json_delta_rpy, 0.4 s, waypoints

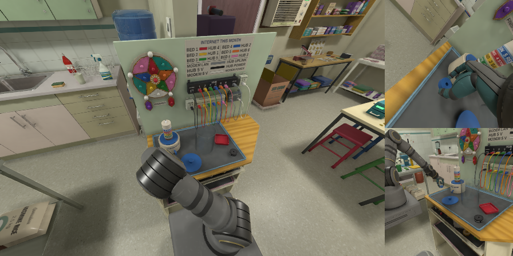R 491 186 77, 0 0 -100, 100 -4 0, 14, tips 14 23 104, 13 61 105, 6 37 53. Base. Head -18 44. Camera 17 135 765, 68 -22 -69, -31 -95 0

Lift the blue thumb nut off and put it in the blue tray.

{"arm": {"position": {"x": -4.3, "y": 2.2, "z": -50.1}, "rotation": {"roll": -0.1, "pitch": -0.1, "yaw": -1.1}, "grip": 0.00, "thumb": {"thumb_x": 0.8, "thumb_y": 12.1, "thumb_z": -3.0}, "index": {"index_x": 1.5, "index_y": -11.5, "index_z": -2.3}, "middle": {"middle_x": 0.0, "middle_y": 0.1, "middle_z": 0.0}}, "base": {"forward": 0.0, "left": 0.1, "turn_left": 0.0}, "head": {"pan": 0.1, "tilt": 0.0}}
